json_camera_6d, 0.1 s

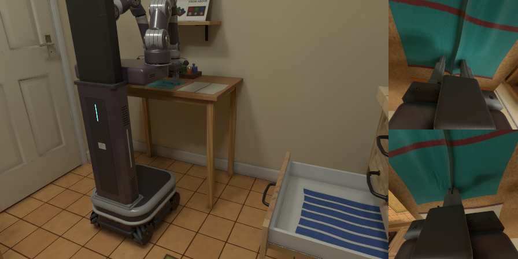R -114 -292 1683, 2 92 38, 44 -35 83, 2. L -280 -324 1766, 2 92 38, -45 35 -82, 39. Base. Camera 1167, -2 -92 -38
{"right": {"position": [-0.114, -0.292, 1.683], "rotation": [-0.898, -0.152, 0.413, 0.440, -0.351, 0.827], "gripper": 0.002}, "left": {"position": [-0.280, -0.324, 1.766], "rotation": [0.893, 0.159, -0.420, -0.449, 0.349, -0.823], "gripper": 0.039}, "base": [0.000, 0.000, 0.000]}

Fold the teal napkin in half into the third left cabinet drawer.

{"right": {"position": [-0.114, -0.290, 1.684], "rotation": [-0.898, -0.154, 0.411, 0.439, -0.354, 0.826], "gripper": 0.000}, "left": {"position": [-0.280, -0.321, 1.766], "rotation": [0.893, 0.151, -0.423, -0.449, 0.340, -0.826], "gripper": 0.033}, "base": [0.000, 0.000, 0.000]}
